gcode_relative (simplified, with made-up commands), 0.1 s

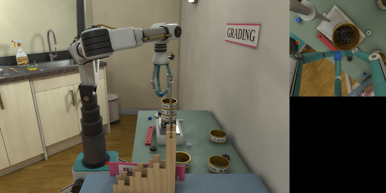R 439 -295 238, 0 -3 -100, 17 -99 3, 16, tips 0 -15 199, 13 8 199, -11 7 199. Base. Camera 356 -1303 569, 0 95 -33, 100 -1 -2

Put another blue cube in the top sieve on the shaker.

G91 G1 X5.3 Y-4.0 Z-1.1 A-0.5 B0.4 C-4.0 S1.1
